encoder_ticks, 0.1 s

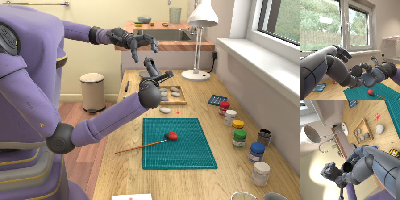R joints 36 13 3 95 99 -80 96, 562 -152 221, -7 81 58, 45 54 -71, 31, tips 17 15 105, 26 62 106, 7 62 106. L joints 84 22 -77 104 23 -27 91, 554 -111 250, 8 -83 -56, -79 29 -55, 63, tips 17 -1 105, 26 -80 107, 7 -80 107. Torso joints 227. Camera 364 -975 471, 21 88 -42, 97 -23 1
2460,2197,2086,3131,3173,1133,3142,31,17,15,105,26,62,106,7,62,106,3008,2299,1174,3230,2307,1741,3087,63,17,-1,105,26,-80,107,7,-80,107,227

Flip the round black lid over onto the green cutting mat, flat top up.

2460,2197,2086,3131,3173,1133,3142,16,16,25,104,26,55,104,7,58,105,3001,2282,1174,3213,2299,1743,3085,53,17,-7,105,26,-75,107,7,-75,107,227
